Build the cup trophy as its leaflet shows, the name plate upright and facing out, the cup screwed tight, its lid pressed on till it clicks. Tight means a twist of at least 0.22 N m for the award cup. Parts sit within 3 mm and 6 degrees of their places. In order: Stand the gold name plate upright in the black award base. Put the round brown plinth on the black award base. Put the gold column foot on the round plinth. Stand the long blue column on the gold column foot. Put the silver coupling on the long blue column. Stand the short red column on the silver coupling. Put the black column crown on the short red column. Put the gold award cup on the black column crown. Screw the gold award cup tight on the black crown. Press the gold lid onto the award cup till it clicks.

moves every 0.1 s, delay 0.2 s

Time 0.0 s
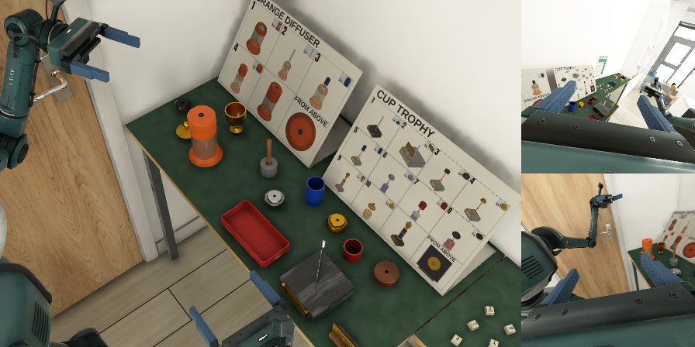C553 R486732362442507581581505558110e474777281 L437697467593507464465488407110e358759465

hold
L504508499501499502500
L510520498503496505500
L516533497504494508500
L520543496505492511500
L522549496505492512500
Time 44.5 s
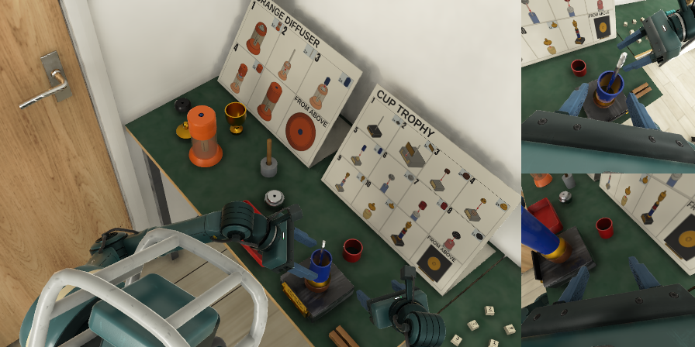C553 R565799396479568570595499530071e568783286 L528781404572569498498500400072e422778406

L486513537499491501500
L484518545499488502500
L482519551500486502500
L482519551500486502500
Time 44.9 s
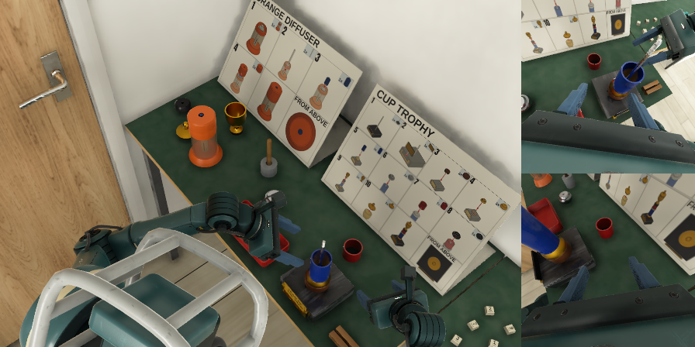C553 R565799396479568570595499530071e568783286 L522784417571571506509500400072e414776406

L482519552500486501500
L482520553500487501500
L482520552500487502500
L483518549500487502500
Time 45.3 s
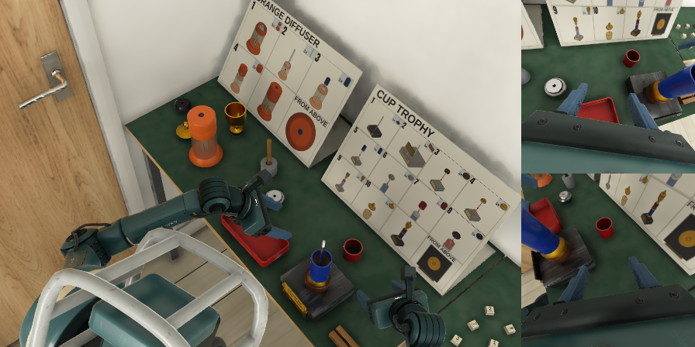C553 R565799396479568570595499530071e568783286 L514793440566572520529500404072e409775406

L485515541500489502500
L489512531500491501500
L494506518
L498502506500498500500
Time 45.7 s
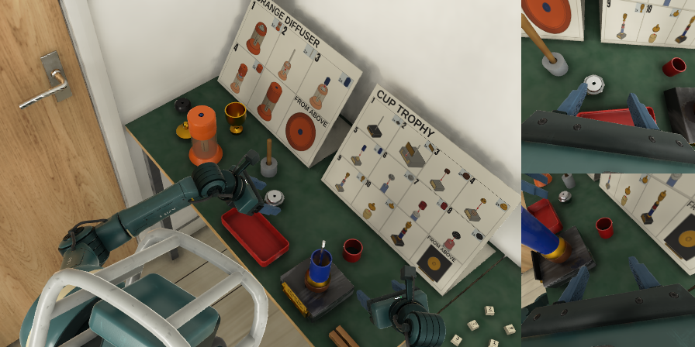C553 R565799396479568570595499530071e568783286 L507800459560574530544500410072e410775407

hold
hold
hold
hold
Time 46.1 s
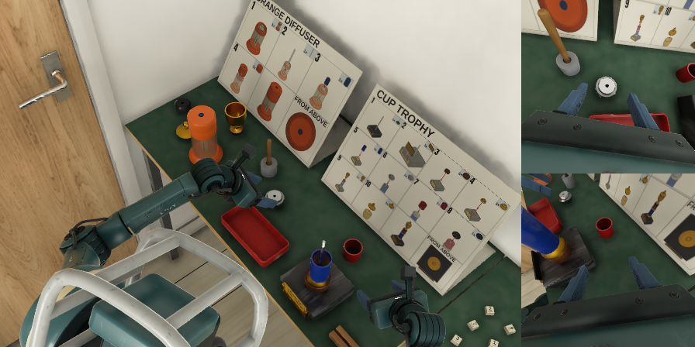C553 R565799396479568570595499530071e568783286 L506801462559574532547500412072e410775407

L505507503
L509514506
L512519507
L512519508
L511518507
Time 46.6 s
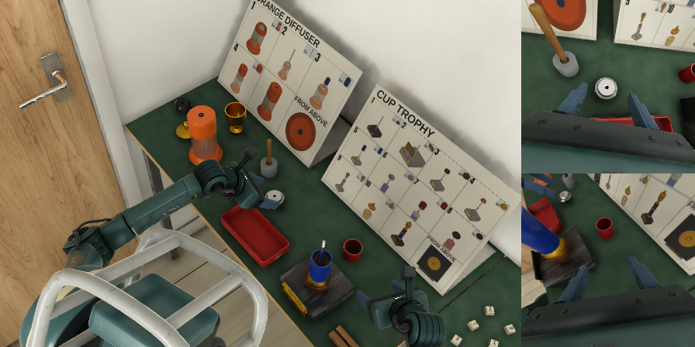C553 R565799396479568570595499530071e568783286 L509805463559574531547500412072e414776407

L509515505
L505508503
L502503501
L500500500
